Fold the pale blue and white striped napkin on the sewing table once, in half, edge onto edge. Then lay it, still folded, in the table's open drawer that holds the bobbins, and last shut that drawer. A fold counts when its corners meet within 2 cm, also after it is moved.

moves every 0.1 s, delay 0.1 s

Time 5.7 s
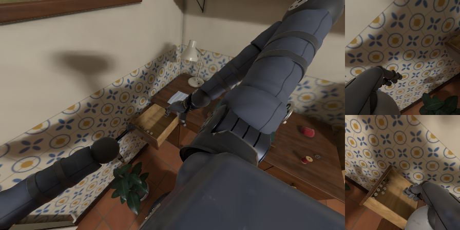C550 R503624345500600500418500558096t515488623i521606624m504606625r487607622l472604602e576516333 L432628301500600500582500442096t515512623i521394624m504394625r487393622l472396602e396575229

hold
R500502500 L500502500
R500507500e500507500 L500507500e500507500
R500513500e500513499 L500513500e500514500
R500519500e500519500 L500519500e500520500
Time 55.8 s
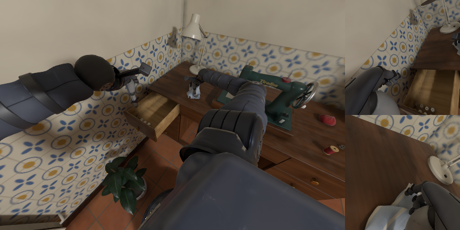C550 R539642433500600500485500599072t515488623i516606623m506543574r490540566l479539559e578574339 L462576342508597521515520403096t515512623i521394624m504394625r487393622l472396602e408537246

R502472495500504500500
R505476489500509500500
R509482485500514500500
R510486483500516500500
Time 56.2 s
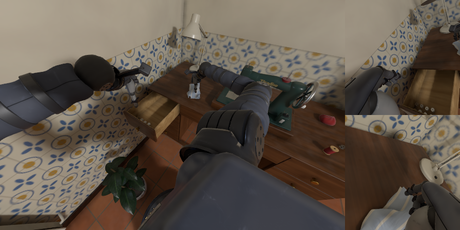C550 R540631430500600500495500600072t515488623i516606623m506543574r490540566l479539559e583576335 L462576342508597521515520403096t515512623i521394624m504394625r487393622l472396602e408537246

R509488484500516500500
R507491487500512499500
R505493492500508499500
R503497496
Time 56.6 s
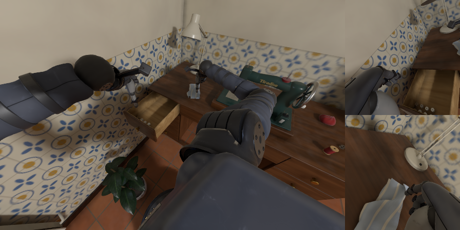C550 R544626424500600501516499599072t515488623i516606623m506543574r490540566l479539559e585579331 L462576342508597521515520403096t515512623i521394624m504394625r487393622l472396602e408537246

R501499498499501500500
R500500500
hold
hold
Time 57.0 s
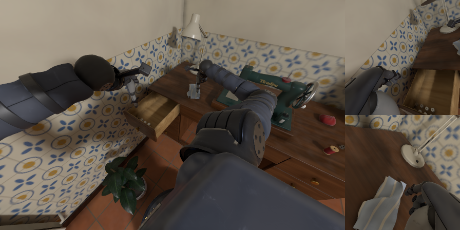C550 R545626423500600500518500598072t515488623i516606623m506543574r490540566l479539559e585578331 L462576342508597521515520403096t515512623i521394624m504394625r487393622l472396602e408537246

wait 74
Ri501500501m500500506r500500502
Ri503500501m499506524r500499515l501498506
Ri504500501m498530544r498510540l500502529
Ri504499501m498553542r496547552l496528546
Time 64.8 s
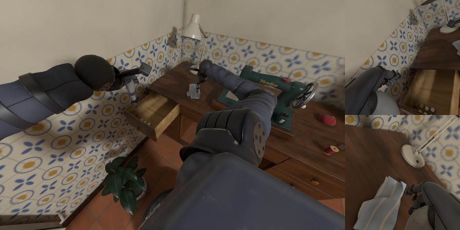C550 R545626423500600500518500598073t515488623i518606624m505545592r490538576l479537564e585578331 L462576342508597521515520403096t515512623i521394624m504394625r487393622l472396602e408537246

Rm499549523r497560537l493557537
Rm500532506r499552513l493561512
Rm500516500r501525500
Rr501511498l499515494
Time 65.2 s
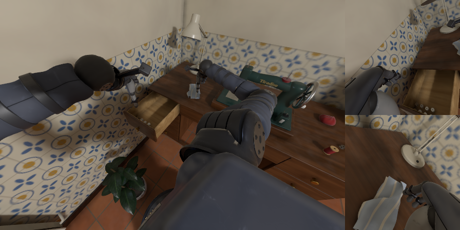C550 R545626423500600500518500598096t515488623i521605625m504601626r487600623l472596606e585578331 L462576342508597521515520403096t515512623i521394624m504394625r487393622l472396602e408537246

Rt500504501i500495501m500494500r501497499l500492503
R499501501500497500500t500511501i500488501m500488500r500490499l501493504
R498502503500494500500t500514501m500488500r500488500l501494503
R498502505500490500500t500513500i500493499m500488500r500488500l501493503
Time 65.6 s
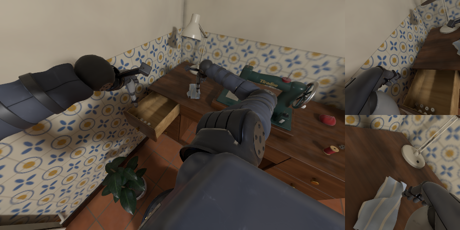C550 R544626424500600500516500599090t515493624i521598627m504598625r488599622l472595607e585578331 L462576342508597521515520403096t515512623i521394624m504394625r487393622l472396602e408537246

R497503507500487500500t500512500i500492499m500488500r500488500l500489503e500495502
R497504509501485500500t500512500i500490500m500488500r500488500l500489502e499494504
R497504509501484500500t500512500i500489500m500488500r500488500l500489500
R496504510500483501500t500511500i500488500m500488500r500488500l500491499
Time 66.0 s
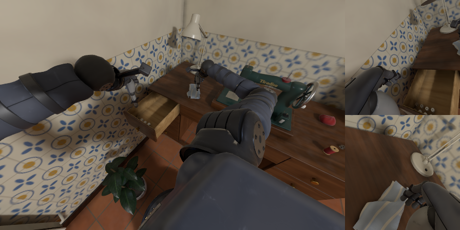C550 R543628427500600500498500600059t515510624i521586626m504583625r488584622l473584610e585577332 L462576342508597521515520403096t515512623i521394624m504394625r487393622l472396602e408537246

R496504510500483501500t500509500i500489500m500495500r500495500l500491499
R497504509500483500500t500502500i500494500m500495500r500495500l500496500
R496503509501483500500t500503500i500495500r500497500l500497500
R496503510501483500500t500500499i500498500m500499500r500497500
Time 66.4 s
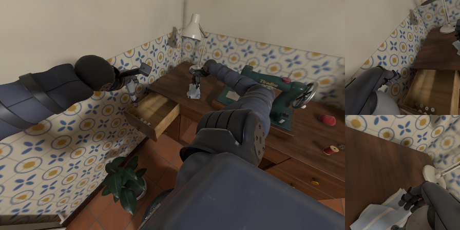C550 R541630431500600500470500595037t515520625i521572626m504572626r488573622l473574609e582575336 L462576342508597521515520403096t515512623i521394624m504394625r487393622l472396602e408537246

R497504510500483500500t500507499i500495499m500498499
R497504509500484500500t500502500i500499500m500499500
R497503508501486500500t500506499i500496499m500498499
R498502506501490500500t500498500i500501500m500501500e491497508
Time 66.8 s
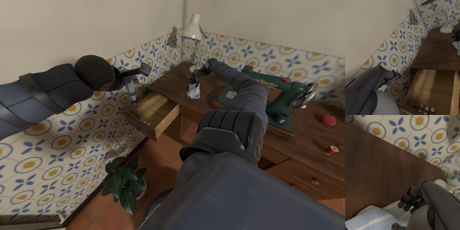C550 R540631435500600500450500586029t515525624i521568625m504570625r488571622l473572609e578573340 L462576342508597521515520403096t515512623i521394624m504394625r487393622l472396602e408537246

R499501504501493500500t500499500m500501500e493498507
Rt500498501m500501501e497499503
hold
hold
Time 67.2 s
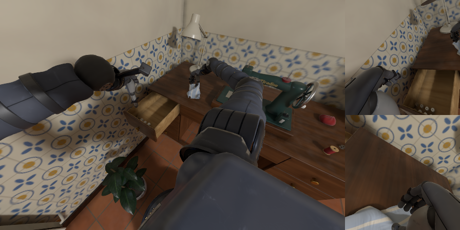C550 R540632437500600501440499580031t515524624i521569625m504570625r488571622l473572609e575572343 L462576342508597521515520403096t515512623i521394624m504394625r487393622l472396602e408537246

hold
hold
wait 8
R500504500t500497500i500503500m500502500r500503500l500503500
R499509500
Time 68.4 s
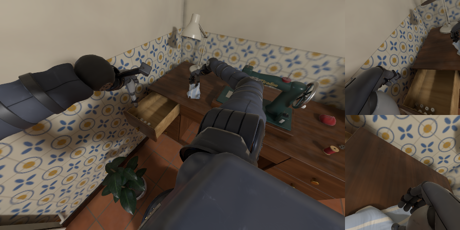C550 R540632437499600501440499580031t515524624i521569625m504570626r488571622l473572609e575572343 L462576342508597521515520403096t515512623i521394624m504394625r487393622l472396602e408537246

R499513500r500502500
R500514500
R500514499
R500513499
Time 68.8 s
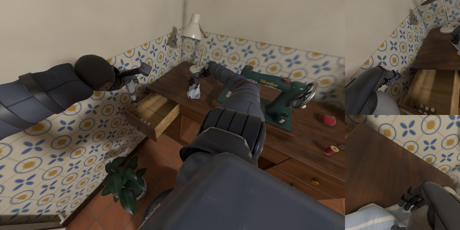C550 R539639437499600501440499580036t515521624i521572625m504572626r488573622l472575609e573576343 L462576342508597521515520403096t515512623i521394624m504394625r487393622l472396602e408537246

R500513500
R500511500
R500506500
R500501500
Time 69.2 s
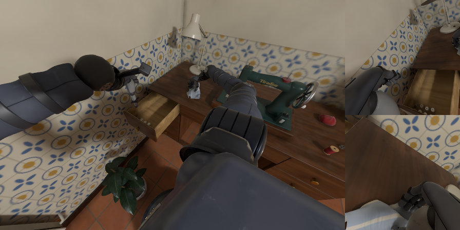C550 R539643437499600501440499580036t515521624i521572625m504572626r488573622l472575609e571579343 L462576342508597521515520403096t515512623i521394624m504394625r487393622l472396602e408537246

hold
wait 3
R500500500
R500501500
R500502499
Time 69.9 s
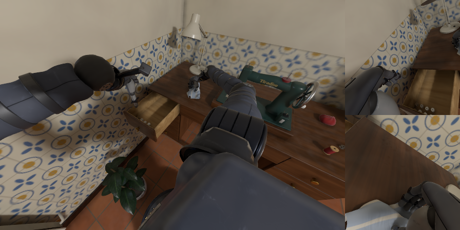C550 R539643437499600501440499580036t515521624i521572625m504572626r488573622l472575609e571579343 L462576342508597521515520403096t515512623i521394624m504394625r487393622l472396602e408537246

R500502499
R500502500
hold
hold
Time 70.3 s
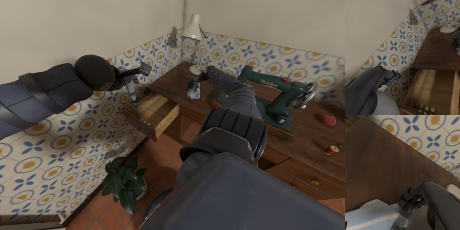C550 R539644437499600501440499580036t515521624i521572625m504572626r488573622l472575609e571579343 L462576342508597521515520403096t515512623i521394624m504394625r487393622l472396602e408537246

hold
R501501499t500491500i500508500m500510499r500508500l500508500
R501502498t500481499i500516500m500520499r500515500l500513500
R502502497t500479499m500521498r500514500l501511500
R502502497t501482499m500510500
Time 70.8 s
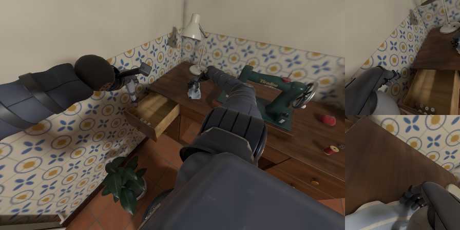C550 R540644437500600501440499580059t515511624i521584625m504586625r488584622l472586609e571579343 L462576342508597521515520403096t515512623i521394624m504394625r487393622l472396602e408537246

R502502497t501488499m500501500
R502501497t500498500i500498500m500499501r500498500l499500500
R502501497t500513501i500494500m500497500r500495500l499498500
R502502497t500522501i500491500m500496501
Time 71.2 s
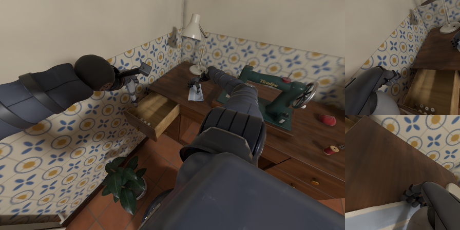C550 R541644436500600501440499580073t515500624i521585625m504592625r488586622l472587609e573579342 L462576342508597521515520403096t515512623i521394624m504394625r487393622l472396602e408537246

R502502497t501526500i500490500m500494501l500498500
R502503498t501518499m500495500r500496500l500497500
R502503498t501509499i500494500m500493500r500493500l500493500
R502503498i500495500m500493500r500490500l500491500
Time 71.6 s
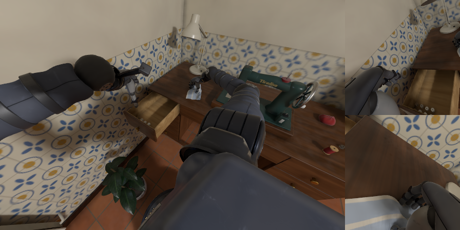C550 R542644435500600501440499580043t516522624i521575625m504585625r488581622l472582609e574578341 L462576342508597521515520403096t515512623i521394624m504394625r487393622l472396602e408537247

R501503498t499500500m500494500r500492500l500492500
Rm500495500r500494500l500494500
Ri500499500r500496500l500496500
Rt500498501m500497500r500497500l500497500
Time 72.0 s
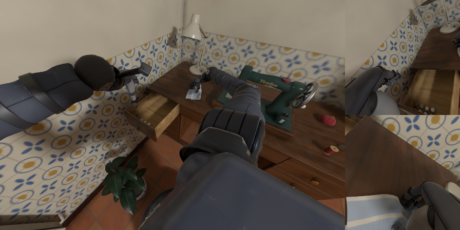C550 R542644434500600502440498580037t515523623i521571625m504579625r488572622l472574609e575579341 L462576342508597521515520403096t515512623i521394624m504394625r487393622l472396602e408537247

Rr500497500l500498500
Ri500499500l500498500
Rm500498500r500498500l500498500
hold
R500501500t500496501i501502501m500501501r500502500l500501500
R501502500499500500500t500486502i501513502m500510501r500514502l500510501
Rt500476501i500524501m500520501r500522502l498525498
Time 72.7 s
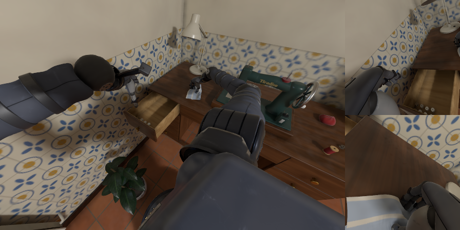C550 R542644434500600501440499580037t515522624i521572626m504576626r488570622l472571609e575578341 L462576342508597521515520403096t515512623i521394624m504394625r487393622l472396602e408537246

Rt500474500i500524499m500521500r500524500l499525496
Rt500479498i500515498m500517499r500518498l501516495
R500503499499500499500t500486497m500512498l502506497
Rt500491497m500509498
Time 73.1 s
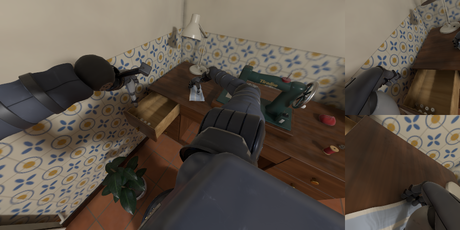C550 R542644434500600501441499580089t515494625i521598626m504598625r487597622l472598606e575578341 L462576342508597521515520403096t515512623i521394624m504394625r487393622l472396602e408537247

Rt500497499
R500501500499500500500t500503501m500502500
R500500500t500505501
Rm500499501
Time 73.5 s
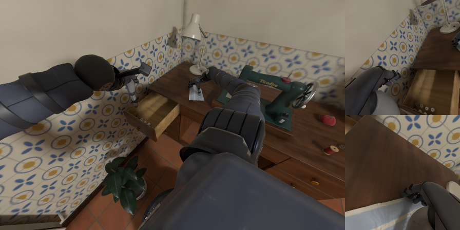C550 R542644434500600500441500580096t515491624i521599625m504605624r487599622l473597606e574578341 L462576342508597521515520403096t515512623i521394624m504394625r487393622l472396602e408537246

Rm500497501
R500500500499500499500t500501500m500497501
Rm500496501
R500501499m500496501
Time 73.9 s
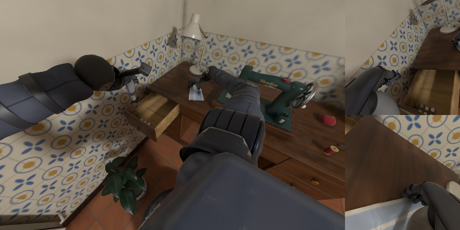C550 R542644434501600499440501580092t515494624i521599625m504603625r487599622l473597606e574578341 L462576342508597521515520403096t515512623i521394624m504394625r487393622l472396602e408537246

Rm500495501
hold
Rm500495501
hold
R500498499
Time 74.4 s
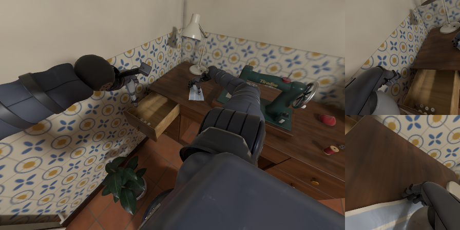C550 R542644434501600499440501580090t515494624i521599625m504600625r487599622l473598606e574578341 L462576342508597521515520403096t515512623i521394624m504394625r487393622l472396602e408537246

R500490499
R501481499500501500500
R502474497500504500500m500501499
R502477493500509500500m500502499
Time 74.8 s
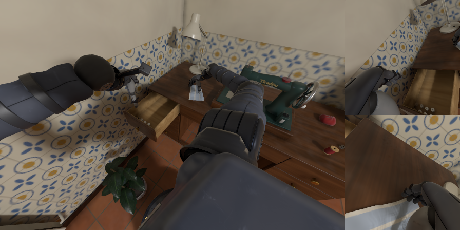C550 R542638434501600499442501581089t515494624i521599625m504597626r487599622l473598606e576575341 L462576342508597521515520403096t515512623i521394624m504394625r487393622l472396602e408537246

R502484490500514500500
R504490488500517500500
R505492488500518500500
R505493488500519500500
